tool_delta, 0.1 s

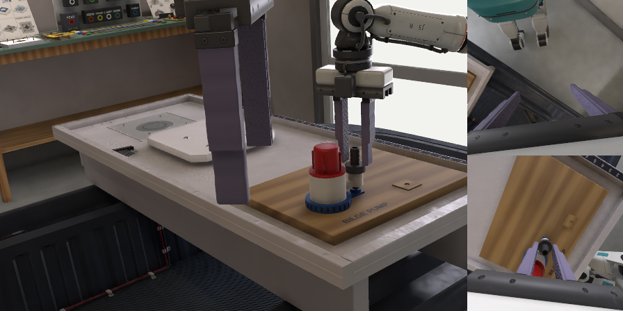R 193 378 1057, 0 100 0, 81 0 -58, 35. L -3 167 488, 0 100 0, -18 0 -98, 128. Base. Camera 1250, -3 32 95, 100 9 0

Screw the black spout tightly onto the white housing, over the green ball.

R500499494 L500500500 B500500500
